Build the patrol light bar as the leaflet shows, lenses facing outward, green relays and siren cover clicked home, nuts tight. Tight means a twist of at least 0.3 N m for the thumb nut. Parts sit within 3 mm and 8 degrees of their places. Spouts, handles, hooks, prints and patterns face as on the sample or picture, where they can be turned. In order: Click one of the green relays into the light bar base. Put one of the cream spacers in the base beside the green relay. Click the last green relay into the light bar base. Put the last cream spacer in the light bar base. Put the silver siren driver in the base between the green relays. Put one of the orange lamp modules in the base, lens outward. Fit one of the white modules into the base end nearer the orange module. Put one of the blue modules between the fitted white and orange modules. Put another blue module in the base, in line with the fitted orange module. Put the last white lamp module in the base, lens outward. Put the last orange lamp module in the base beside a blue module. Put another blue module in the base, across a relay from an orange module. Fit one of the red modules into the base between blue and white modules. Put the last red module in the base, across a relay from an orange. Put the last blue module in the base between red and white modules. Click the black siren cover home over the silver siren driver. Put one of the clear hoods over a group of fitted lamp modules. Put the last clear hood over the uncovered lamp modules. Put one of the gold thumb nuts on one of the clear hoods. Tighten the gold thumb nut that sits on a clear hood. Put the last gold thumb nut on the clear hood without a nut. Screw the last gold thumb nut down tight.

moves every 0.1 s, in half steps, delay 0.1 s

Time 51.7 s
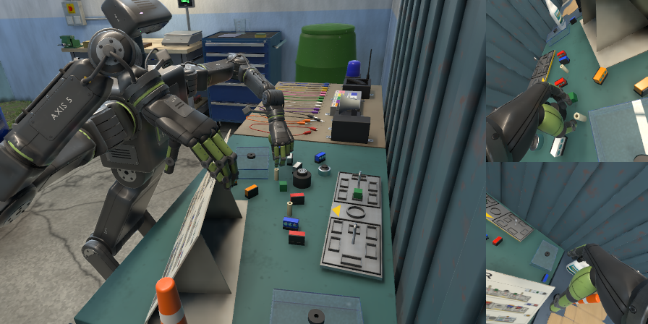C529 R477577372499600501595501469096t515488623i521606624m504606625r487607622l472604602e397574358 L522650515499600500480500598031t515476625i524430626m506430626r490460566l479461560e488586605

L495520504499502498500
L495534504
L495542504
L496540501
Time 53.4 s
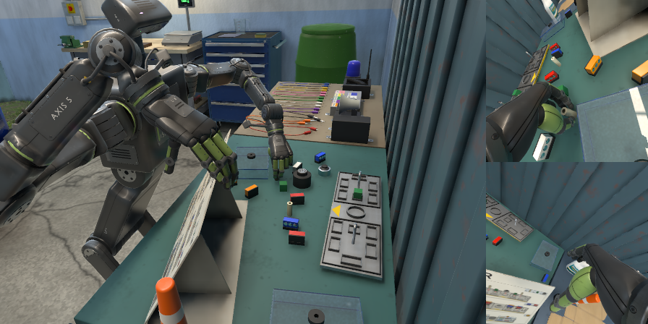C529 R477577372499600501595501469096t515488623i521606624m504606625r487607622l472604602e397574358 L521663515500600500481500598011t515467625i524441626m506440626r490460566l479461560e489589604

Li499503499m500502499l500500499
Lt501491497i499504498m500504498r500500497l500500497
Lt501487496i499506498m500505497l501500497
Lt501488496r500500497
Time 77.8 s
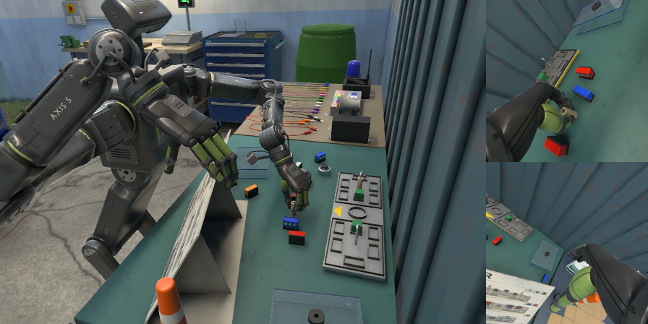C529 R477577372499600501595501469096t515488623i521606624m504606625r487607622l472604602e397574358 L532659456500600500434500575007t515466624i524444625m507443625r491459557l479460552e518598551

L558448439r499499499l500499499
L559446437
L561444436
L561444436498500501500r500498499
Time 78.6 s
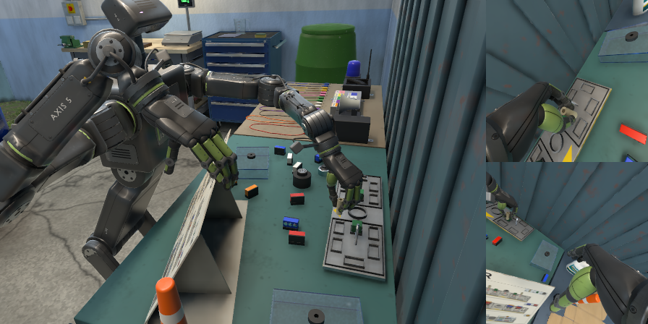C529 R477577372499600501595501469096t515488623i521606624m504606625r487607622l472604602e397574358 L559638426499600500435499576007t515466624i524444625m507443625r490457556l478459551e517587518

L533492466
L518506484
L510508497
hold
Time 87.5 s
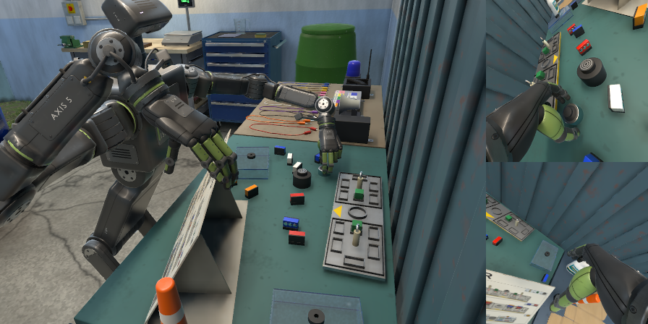C529 R477577372499600501595501469096t515488623i521606624m504606625r487607622l472604602e397574358 L566664522500600500498500600062t515492625i524415625m507415625r490460566l478461560e505602583

hold
hold
hold
Lt500488500i500512500m500512500
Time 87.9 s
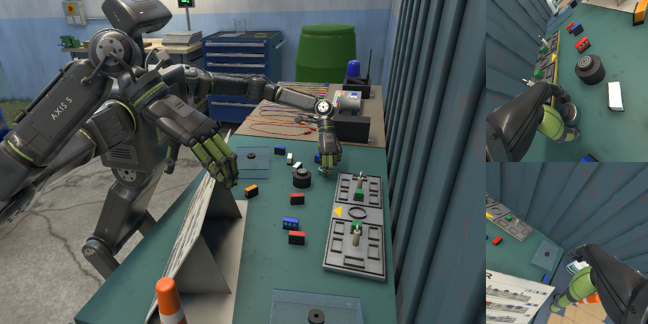C529 R477577372499600501595501469096t515488623i521606624m504606625r487607622l472604602e397574358 L566665522500600500498500600062t515492625i524415625m507415625r490460566l478461560e505603583

hold
Lt500488500i499512500m500512500
Lt500499500i499501500m500501500
Lt501491498i499503499m499504498r500500499l501499499
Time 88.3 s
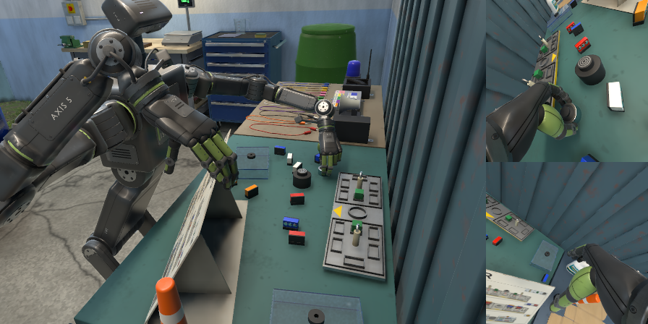C529 R477577372499600501595501469096t515488623i521606624m504606625r487607622l472604602e397574358 L567665522500600500498500600041t515482625i524426626m507426626r490460566l478461560e505602583

Lt502480495i499508498m499508497r500500497l501500497
Lt502473492i499512497m499512496
L498498501t501476493r500500497l501500497
Lt501474493i499516497m500516496r500500497l501500497
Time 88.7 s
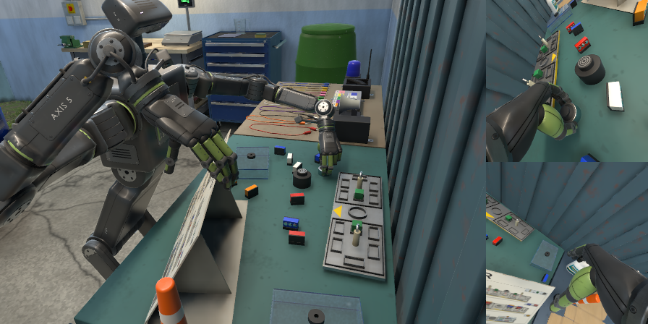C529 R477577372499600501595501469096t515488623i521606624m504606625r487607622l472604602e397574358 L567665522500600500498500600037t515479624i524426625m506426625r490460563l479461557e505603583

hold
Lm500515496r500500497l500500498
Lt502472492i498514497r500500497l500500498
Lt502473493i498513497m500513496
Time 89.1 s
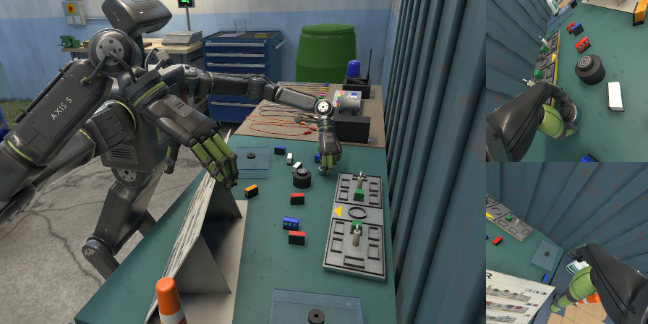C529 R477577372499600501595501469096t515488623i521606624m504606625r487607622l472604602e397574358 L566665522500600500498500600037t515480624i524428625m506427625r491460559l479461554e505603583

L499490498t502474493i498512497r499499498l500499498
L498476494
L501458477500496500500t501475493m500512496
L506448454500492500500r500499499l500499499
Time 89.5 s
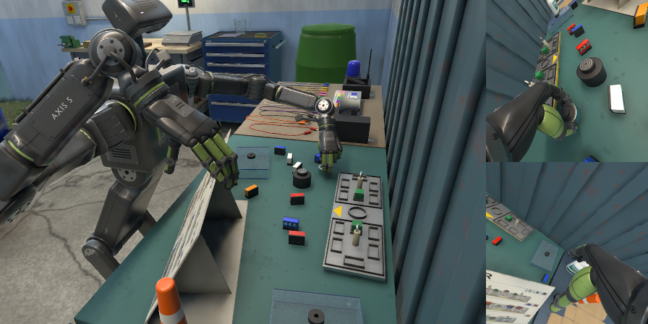C529 R477577372499600501595501469096t515488623i521606624m504606625r487607622l472604602e397574358 L567661520500600500497500600037t515480624i524428625m506427625r490459557l479460552e506601583

L507450430500490500500t501476493e524482469
L508460415500488500500t502476494r500499499l500499499e525484460
L510470408500486500500e530488448
L510476406500486500500e528492443
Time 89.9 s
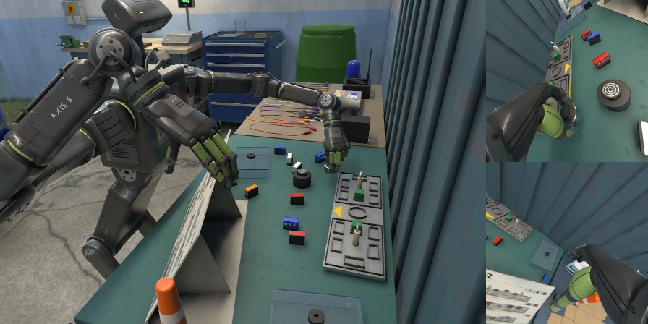C529 R477577372499600501595501469096t515488623i521606624m504606625r487607622l472604602e397574358 L569653502500600501488499599037t514480624i524428625m506427625r490458556l478459551e512598574

L510480406499486498500t502475493r500498499e526494439
L510482406497486499500e525492435
L510484408498486501500
L510486408500486500500
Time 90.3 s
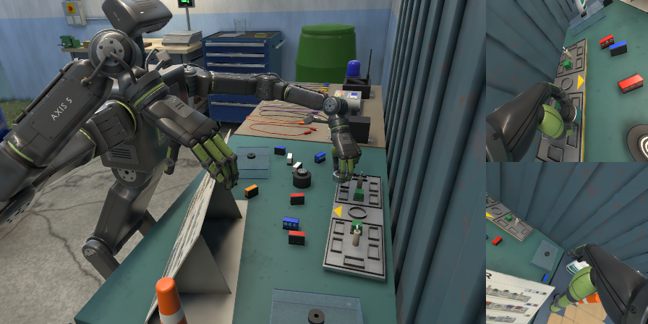C529 R477577372499600501595501469096t515488623i521606624m504606625r487607622l472604602e397574358 L572650481499600500477500597037t514480624i524428625m506427625r490457556l478459551e517596560

L510490406499486498500t502474493m499513496
L510494408499486498500
L509504417499488498500
L508516432500490500500
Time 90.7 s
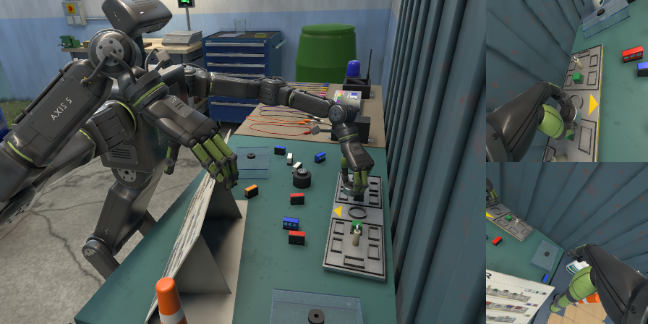C529 R477577371499600501595501469096t515488623i521606624m504606625r487607622l472604602e397574358 L574650460500600500468500595037t514480624i524428625m506427625r490457556l478459551e519596541

L505522456500494500500
L502522480499496498500
L499516496
hold
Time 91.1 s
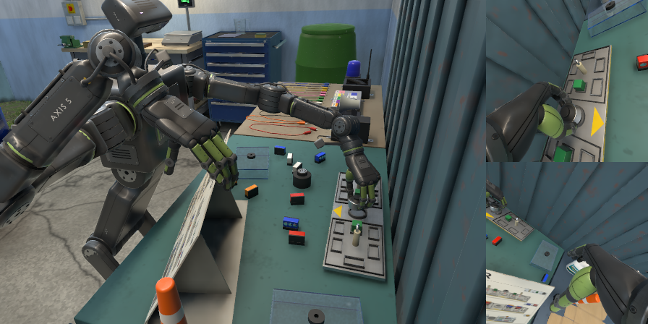C529 R477577372499600501595501469096t515488623i521606624m504606625r487607622l472604602e397574358 L575655453500600500464500593037t514480624i524428625m506427625r490457556l478459551e519598533

hold
hold
L499496503
L501498502
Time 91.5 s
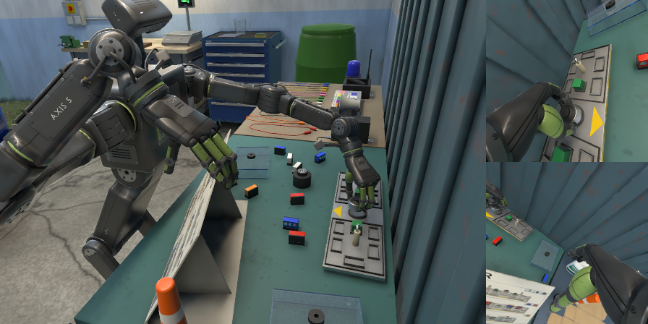C529 R477577372499600501595501469096t515488623i521606624m504606625r487607622l472604602e397574358 L575655454500600500464500593037t514480624i524428625m506427625r490457556l478459551e519598533

L504502501
L506508500
L506512498
L502512499
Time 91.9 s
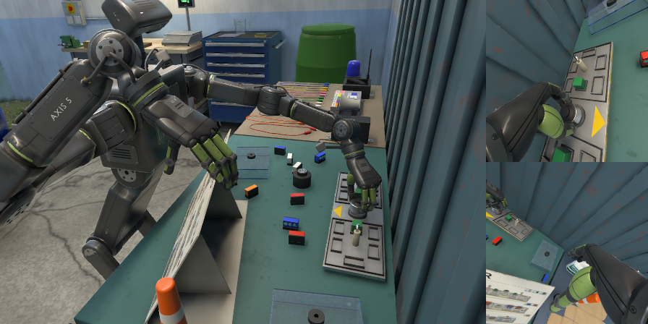C529 R477577372499600501595501469096t515488623i521606624m504606625r487607622l472604602e397574358 L577658453500600500464500593037t514480624i524428625m506427625r490457556l478459551e518599530

L501510502499500498500
L499508504
L499504503
L499500503
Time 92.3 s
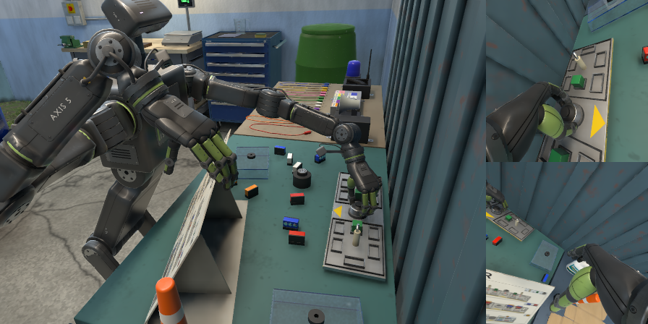C529 R477577372499600501595501469096t515488623i521606624m504606625r487607622l472604602e397574358 L577660453501600500464500593037t515480624i524428625m506427625r490457556l478459551e517601529

hold
hold
Lt500480495i499510498m500510497
Lt500493499i500503499m500503499
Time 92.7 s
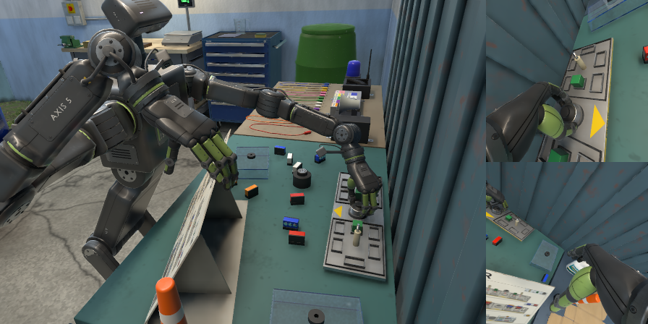C529 R477577372499600501595501469096t515488623i521606624m504606625r487607622l472604602e397574358 L577660453501600500464500593037t515480624i524428625m506427625r490457556l478459551e517601529

L497494503t500501500i500499500m500499500
L497488503t500503500i500497500m500497500
L497470503t500504500i500495500m500495500e507480502
L497458503t500511500i500488500m500489500r500502504l500500503
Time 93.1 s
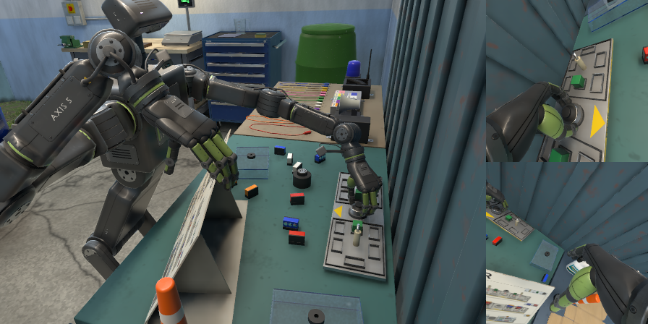C529 R477577372499600501595501469096t515488623i521606624m504606625r487607622l472604602e397574358 L577658453501600500464500593044t514483624i524425625m506424625r490457556l478459551e518599530

L499462503t501509500i500491500m500492500l500501503
L499472503t501505500r500502507l501502506
L499484503m501499500r500500504l500501504
L497494503t500499500r500500502l500500503
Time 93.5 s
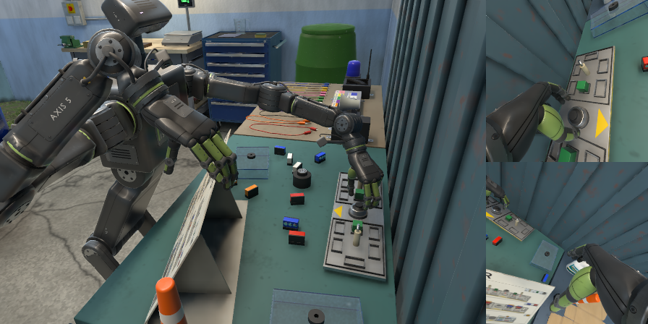C529 R477577372499600501595501469096t515488623i521606624m504606625r487607622l472604602e397574358 L577652453501600500464500593060t515491624i524416625m506416625r490459562l479460556e519596531

Lr500500502l500500502
hold
Lr500500502
Lr500500502l500500501
hold
L497498505r500501501
Lr500501501l501500501
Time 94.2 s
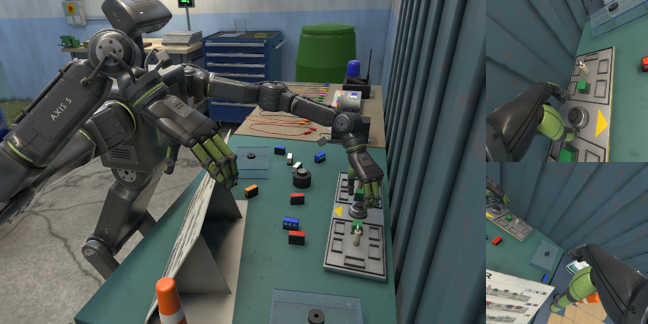C529 R477577372499600501595501469096t515488623i521606624m504606625r487607622l472604602e397574358 L577652453501600500464500593059t515491624i524416625m507416625r490459565l478460559e519596532

hold
hold
L483496512500508500500
L463494522500518500500
